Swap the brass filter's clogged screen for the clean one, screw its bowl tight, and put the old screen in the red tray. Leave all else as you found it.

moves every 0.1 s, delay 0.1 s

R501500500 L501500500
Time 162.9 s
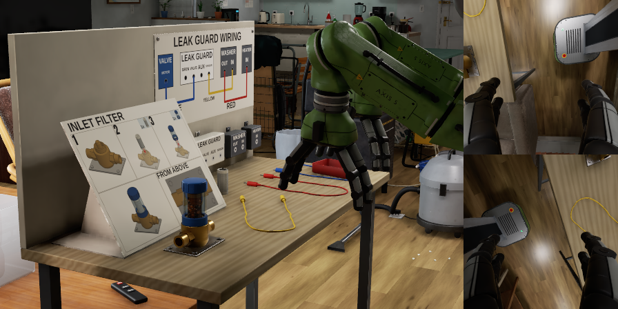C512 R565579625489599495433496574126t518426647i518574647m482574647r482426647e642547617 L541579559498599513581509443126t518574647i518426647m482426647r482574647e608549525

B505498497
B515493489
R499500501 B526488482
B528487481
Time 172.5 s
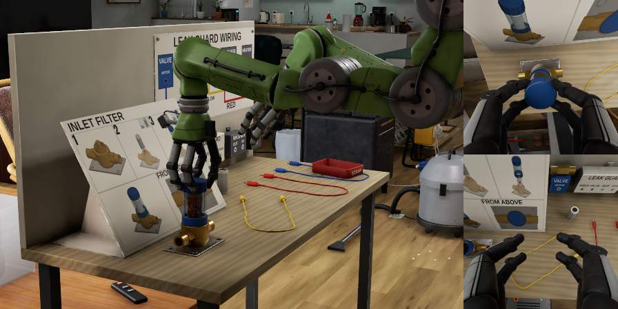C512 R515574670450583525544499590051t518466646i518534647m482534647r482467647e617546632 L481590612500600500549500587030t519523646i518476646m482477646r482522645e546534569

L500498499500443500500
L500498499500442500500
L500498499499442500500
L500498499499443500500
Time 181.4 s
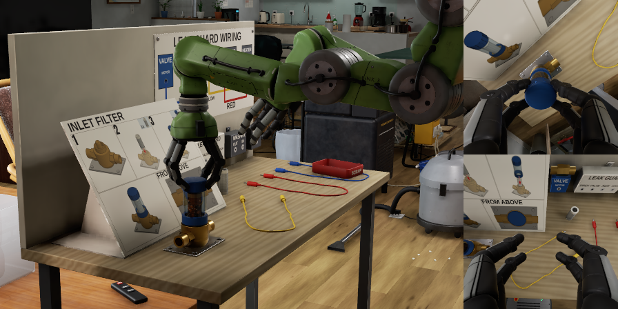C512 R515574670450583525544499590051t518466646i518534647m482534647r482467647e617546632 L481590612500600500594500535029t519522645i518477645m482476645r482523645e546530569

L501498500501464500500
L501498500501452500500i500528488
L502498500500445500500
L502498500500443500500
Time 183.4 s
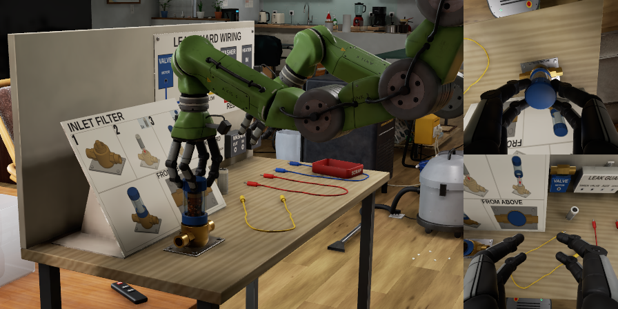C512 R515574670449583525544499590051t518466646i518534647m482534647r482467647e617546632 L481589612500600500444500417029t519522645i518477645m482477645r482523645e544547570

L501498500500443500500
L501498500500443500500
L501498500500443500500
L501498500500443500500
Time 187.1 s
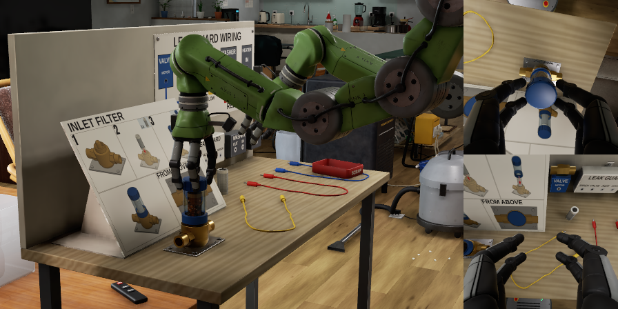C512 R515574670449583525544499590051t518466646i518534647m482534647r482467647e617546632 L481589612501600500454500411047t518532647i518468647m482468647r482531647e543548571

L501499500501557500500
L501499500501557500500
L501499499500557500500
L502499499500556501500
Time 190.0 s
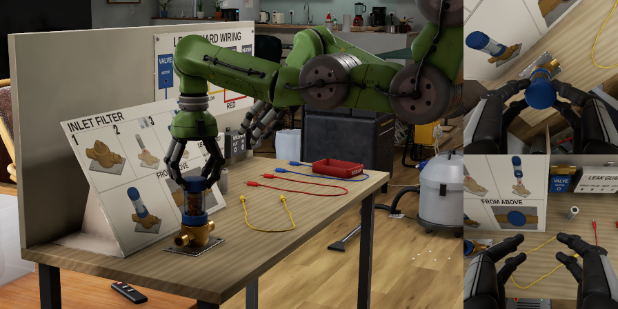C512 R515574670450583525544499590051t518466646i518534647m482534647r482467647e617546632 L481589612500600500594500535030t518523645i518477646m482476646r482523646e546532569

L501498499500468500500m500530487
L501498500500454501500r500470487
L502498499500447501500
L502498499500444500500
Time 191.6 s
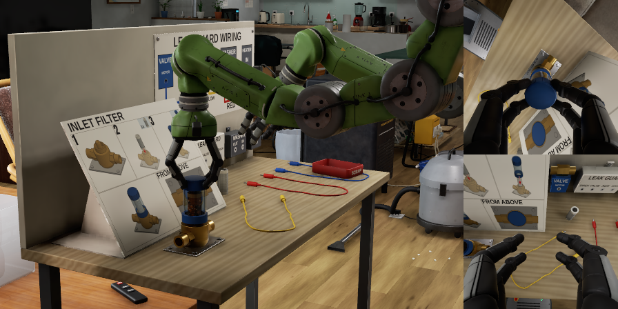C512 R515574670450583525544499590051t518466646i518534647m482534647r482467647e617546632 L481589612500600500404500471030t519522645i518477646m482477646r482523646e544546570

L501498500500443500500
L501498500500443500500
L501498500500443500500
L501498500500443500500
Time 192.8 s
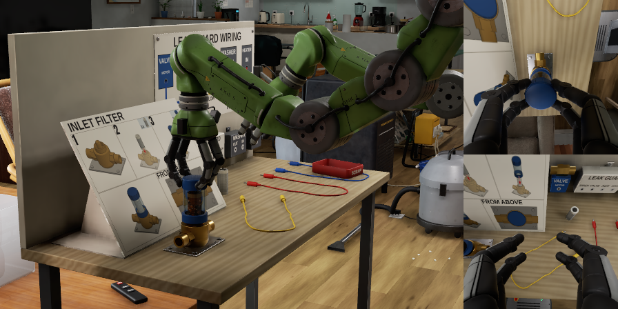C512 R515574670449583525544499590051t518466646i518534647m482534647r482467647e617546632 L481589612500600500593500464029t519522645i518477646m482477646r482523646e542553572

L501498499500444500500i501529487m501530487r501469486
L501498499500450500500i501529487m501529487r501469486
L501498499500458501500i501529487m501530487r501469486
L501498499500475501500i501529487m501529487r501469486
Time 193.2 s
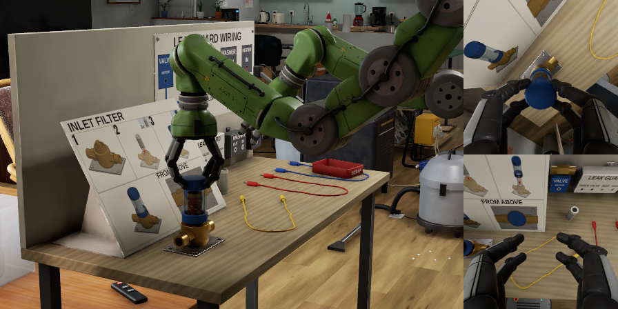C512 R515574670449583525544499590051t518466646i518534647m482534647r482467647e617546632 L481589612500600500596500528029t519522645i518477646m482477646r482523646e541553572

L501498500500491500500i501529487m501529487r501469486
Li501529487m501530487r501469486
Li501529487m501530487r501469486
Lt499485495i501523492m501523492r501476491
Lt500495499i500508498m500508498r500491498
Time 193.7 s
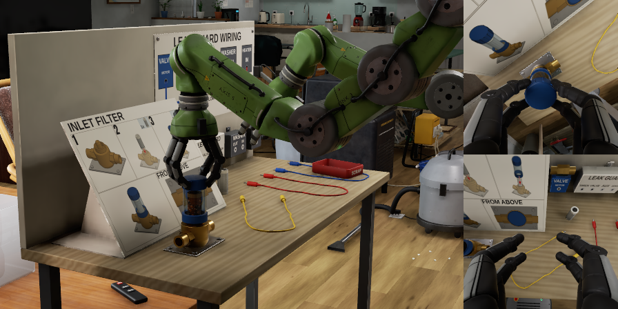C512 R515574670449583525544499590051t518466646i518534647m482534647r482467647e617546632 L481588612500600500591500542031t519523646i518477646m482476646r482524646e541554572

L501498499500501500500t500501500i500499500m500499500r500501500
L502499499500502500500t500501500i500499500m500499500
Lt500501500i500499500m500499500r500501500
Lt500502500i500499500m500498500r500501500
L501499499500504500500t500505500i500495500m500495500r500504500
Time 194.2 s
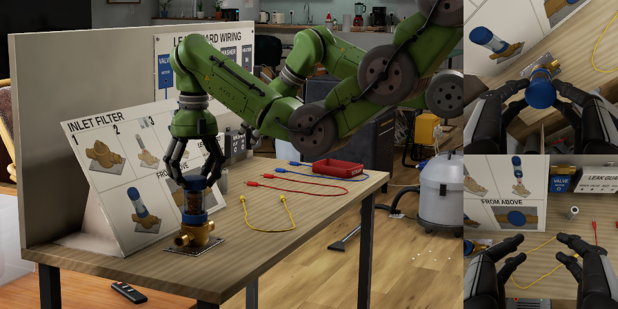C512 R515574670449583525544499590051t518466646i518534647m482534647r482467647e617546632 L481588612500600500591500541035t519525646i518474646m482474646r482526646e541554572

L501499499500518500500t499507500i500494500m500494500r500506500
L501499499500532500500t499504500i500495500m500496500
L502499499500545500500r500502500
L502499499500553500500
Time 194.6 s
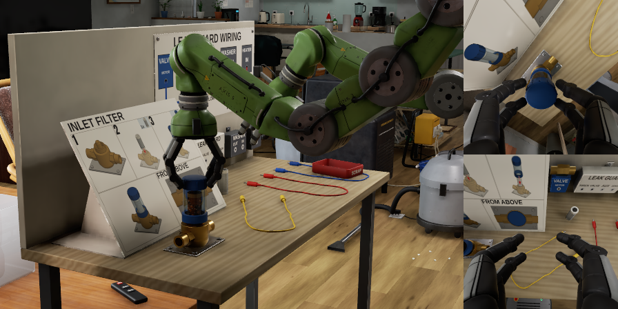C512 R515574670449583525544499590051t518466646i518534647m482534647r482467647e617546632 L481588612500600500600500500047t518531646i518469646m482469646r482532646e542553572

L501499500500556500500
L501499499500557500500
L501499499501557500500
L502499499500556500500
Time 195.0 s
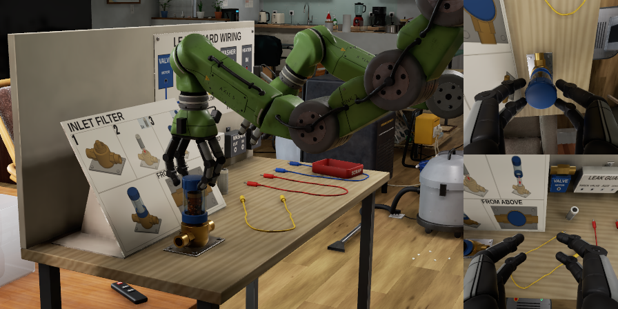C512 R515574670449583525544499590051t518466646i518534647m482534647r482467647e617546632 L481588612500600500576500435047t518531646i518468646m482469646r482532646e542552572

L501498500500557500500
L501499500500557500500
L501499499500557500500
L502500499500556500500
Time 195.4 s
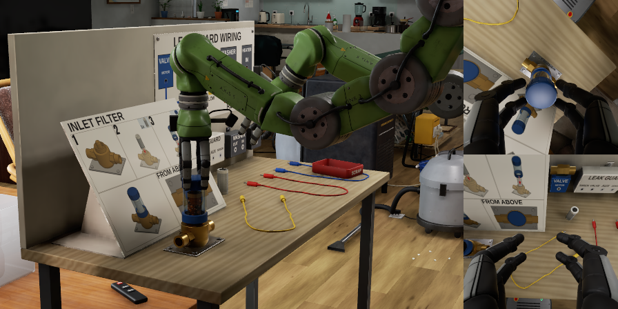C512 R515574670449583525544499590051t518466646i518534647m482534647r482467647e617546632 L481588612500600500503500400047t518531646i518468646m482469646r482532646e542550571

L501499499500556500500
L501499499500557500500
L501498499500557500500
L502499500500557500500
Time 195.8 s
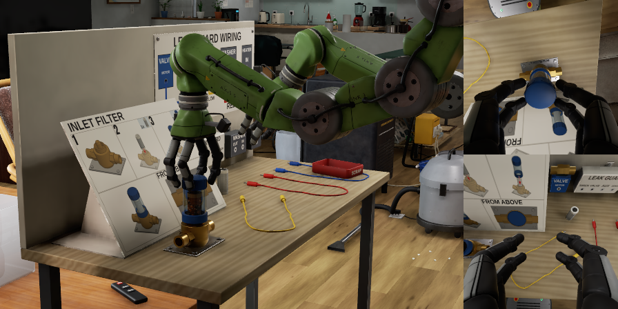C512 R515574670449583525544499590051t518466646i518534647m482534647r482467647e617546632 L481588612500600500429500430047t518531646i518468646m482469646r482532646e543548571

L501499500500557500500
L501500500500556500500
L501499499501556500500
L501499499501557500500
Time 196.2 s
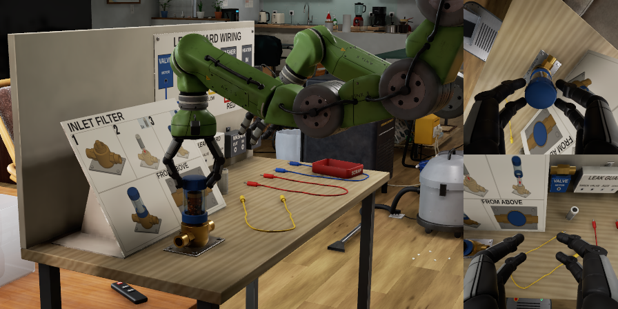C512 R515574670449583525544499590051t518466646i518534647m482534647r482467647e617546632 L481588612501600500401501514047t518531646i518468646m482469646r482532646e544544570

L501499499500557500500
L501499500500557501500
L502499500500556500500
L502499499500556500500
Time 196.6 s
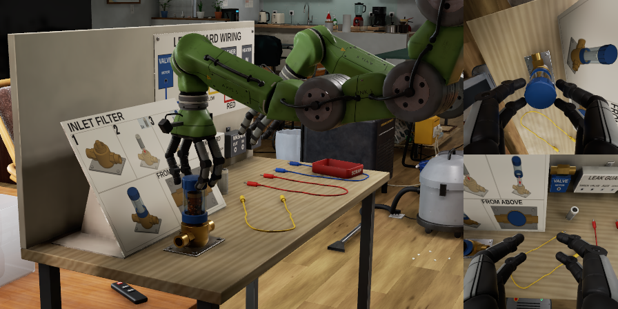C512 R515574670449583525544499590051t518466646i518534647m482534647r482467647e617546632 L481589612500600499443501582047t518531646i518468646m482469646r482532646e544541570

L501499499501557500500
L501499499501557500500
L501499499500557500500
L501499500500557501500
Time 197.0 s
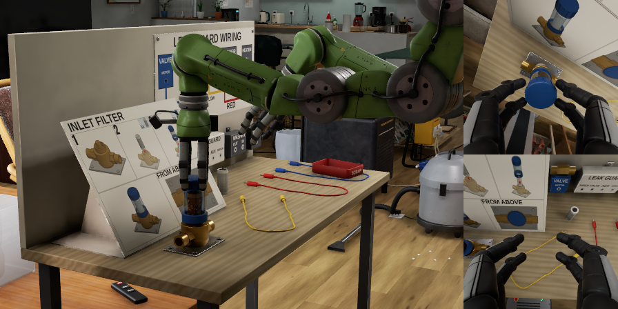C512 R515574670449583525544499590051t518466646i518534647m482534647r482467647e617546632 L481588612500600500522500598047t518531646i518468646m482469646r482532646e545537570

L501499500500557500500
L501499500500555500500
L501499499500549500500
L501500499500541500500
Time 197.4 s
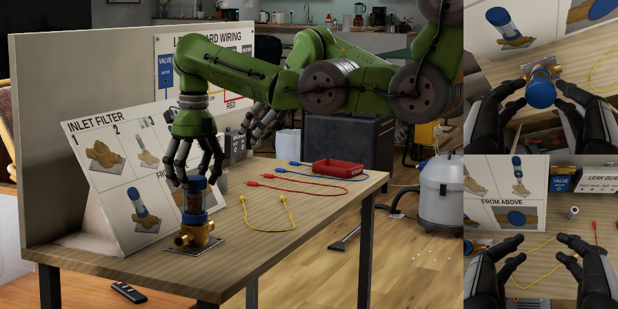C512 R515574670449583525544499590051t518466646i518534647m482534647r482467647e617546632 L481588612500600500580500560047t518531646i518468646m482469646r482532646e545535570

L501499499501525500500
hold
L501499499500501500500
hold
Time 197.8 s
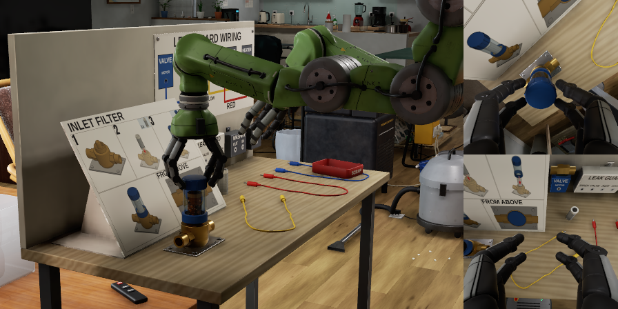C512 R515574670449583525544499590051t518466646i518534647m482534647r482467647e617546632 L481588612500600500594500534047t518531646i518468646m482469646r482532646e546533569

Lt500498500i500502500m500502500r500498500
Lt500492500i500508500m500508500r500492500
Lt500489500i500512500m500512500r500489500
Lt500499500i500503500m500503500r500497500
Lt500493498i500511497m500511497r500489497
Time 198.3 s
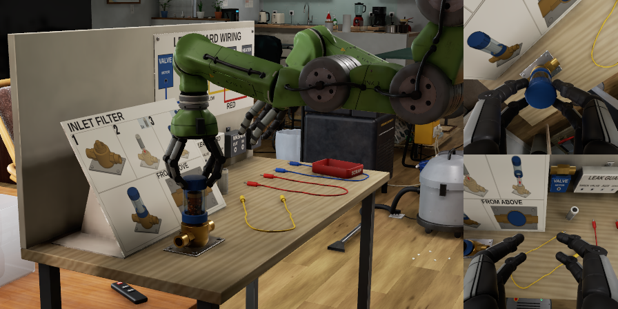C512 R515574670449583525544499590051t518466646i518534647m482534647r482467647e617546632 L481588612500600500594500534035t518525646i518474646m482475647r482526646e546533569

Lt500485494i500522491m500522491r500478491
L501499500500497500500i500521492m500521492r500479492
Re499501500 L501499500500484500500i500519493r500481493e499492501
L501498500500468500500
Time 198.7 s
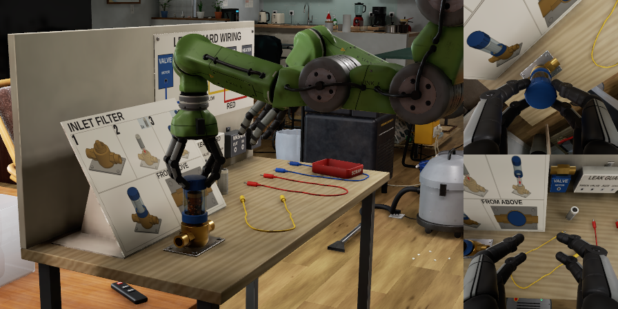C512 R515574670450583525544499590051t518466646i518534647m482534647r482467647e617546632 L481589612500600500593500538032t518524646i518476645m482477646r482523645e546532569

L501498500500455500500
L501498500500447500500t500486495i500520493m500521492r500480493
L501498500500443500500t500483494i500523491m500524491r500477491
L501498500500442501500t500481493i500526489m500527489r500474489
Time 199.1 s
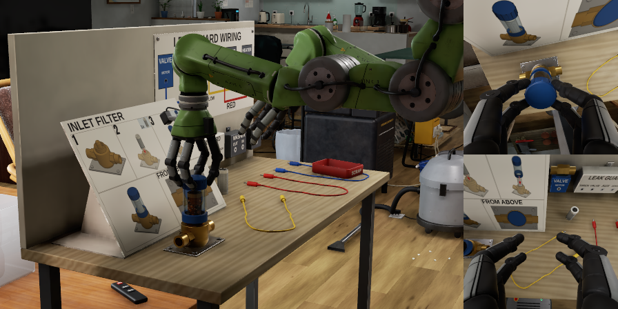C512 R515574670449583525544499590051t518466646i518534647m482534647r482467647e617546632 L481588612500600500558500581032t518524646i518476645m482477646r482523645e545533569

L501498500500443501500t500480492i500528488m500528488r500472488
L501498500500443500500
L501498500500443500500
L501498499500443500500
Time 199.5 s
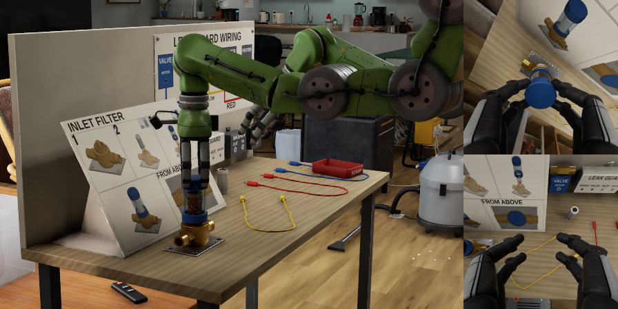C512 R515574670449583525544499590051t518466646i518534647m482534647r482467647e617546632 L481588612500600500479500598031t519523645i518476645m482477646r482523645e545537569

L501498499500443500500
L501498499500443500500
L501498499500443500500
L501498499500442500500
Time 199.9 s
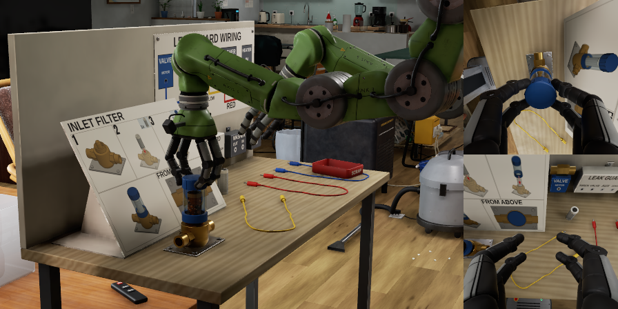C512 R515574670450583525544499590051t518466646i518534647m482534647r482467647e617546632 L481588612500600500414500551031t519523645i518477645m482477646r482523645e545541570

L501498499500442500500
L501498499500443500500
L501498499500443500500
L501498499500443500500
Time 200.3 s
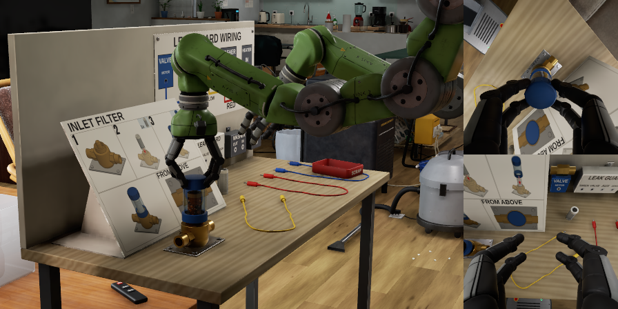C512 R515574670450583525544499590051t518466646i518534647m482534647r482467647e617546632 L481588612500600500404500471031t519523645i518476645m482477646r482523645e544545570

L502498499500443500500
L502498500500443500500
L501498500500443499500
L502497500500443500500
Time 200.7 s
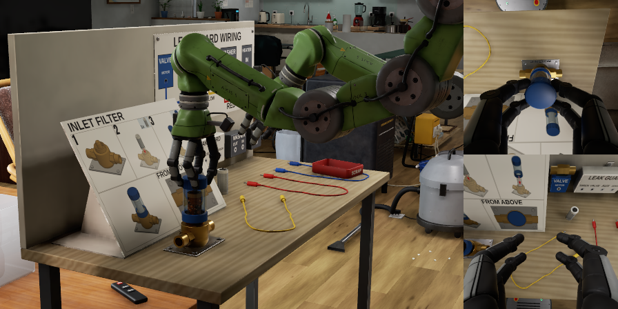C512 R515574670450583525544499590051t518466646i518534647m482534647r482467647e617546632 L481588612500600500457500410031t519523645i518477645m482477646r482523645e543547571

L502497499500443500500
L501497500500443500500
L502497500500443500500
L502496500500443500500
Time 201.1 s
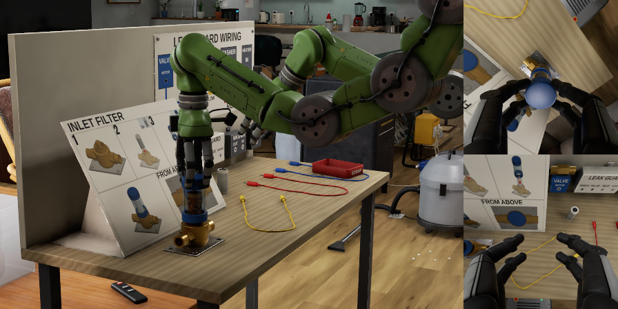C512 R514574670450583525544499590051t518466646i518534647m482534647r482467647e617546632 L481588612500600500537500407031t519523645i518477645m482477645r482523645e543550571

L501496500500443500500
L501496500500443500500
L502496500500443501500
L501496500500444501500t499481493i501528489m501528488r501473489
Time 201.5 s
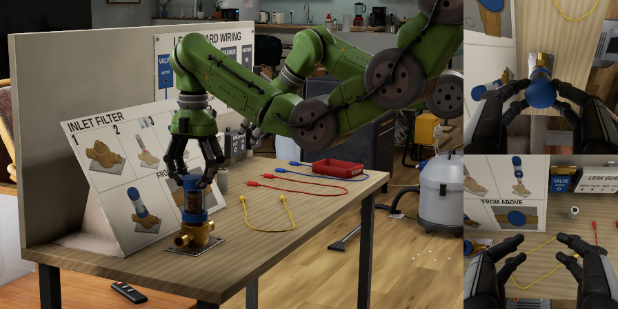C512 R515574670450583525544499590051t518466646i518534647m482534647r482467647e617546632 L481588612500600500593500464031t519523645i518477645m482477645r482523645e542551572

L501496500500450500500i501528488m501528488r501473489
L501496500500458500500i501528489m501528488r501473489
L502499499500475500500i501528488m501528488r501473488
Li501528488m501528488r501473488
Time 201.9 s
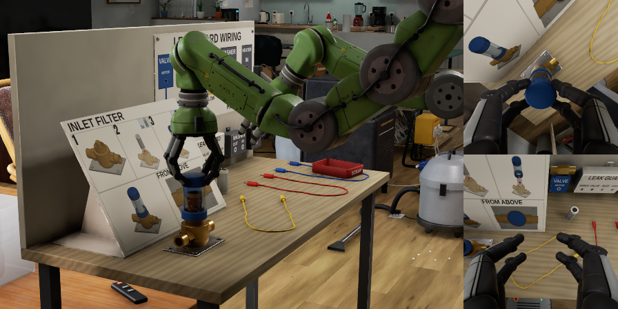C512 R515574670449582525544499590051t518466646i518534647m482534647r482467647e617546632 L481587612500600500592500540031t519523645i518477645m482477645r482523645e541552572

Lt499484494i501524491m501524490r501477491
Lt499488496i501518494m501519494r501482494
Li502518494m502519494r502482494
Li502519494m502519494r502482494
L502498499i502519494m502519493r502482494
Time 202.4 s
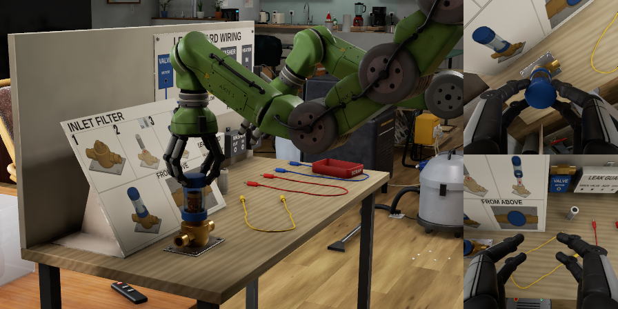C512 R515574670450583525544499590051t518466646i518534647m482534647r482467647e617546632 L481587612500600500591500542031t518524646i518476646m482477646r482523646e541552572

Li502519494m502519493r502482494
L502498499i502519493m502519493r502482494
Li502519493m502519493r502482494
Li502519493m502519493r502482494
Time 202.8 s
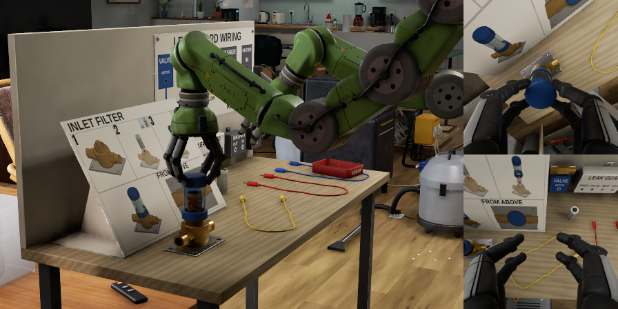C512 R515574670449583525544499590051t518466646i518534647m482534647r482467647e617546632 L481587612500600500591500542032t518524646i518476646m482477646r482523646e542552572

Li502519493m502519493r502482494
L502498499i502519493m502519493r502482494
L502495499500502500500i502519494m502519493r502482494
R499499496 L501489499500505500500i502519494m502519493r502482494
R496499492500499500500 L501480500500508500500i502519493m502519493r502482494
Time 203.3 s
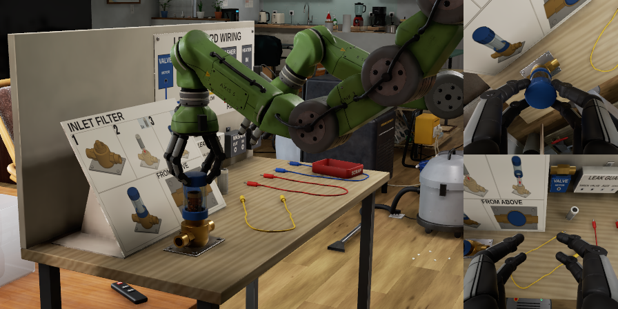C512 R515574670450583525544499590051t518466646i518534647m482534647r482467647e617546632 L482586612500600500592500540032t518524646i518476646m482477646r482523646e542552572

R491500483500496500500 L501472499500511500500i502519493m502519493r502482494
R485500473500494501500 L501465499500514500500t499485495i502522492m502522491r502479492
R479500464499492501500 L499464494500515502500t499483493i502525490m502525489r502476490
R475500459499491501500 L496469486501513505500t500480492i502528488m502528488r502473488
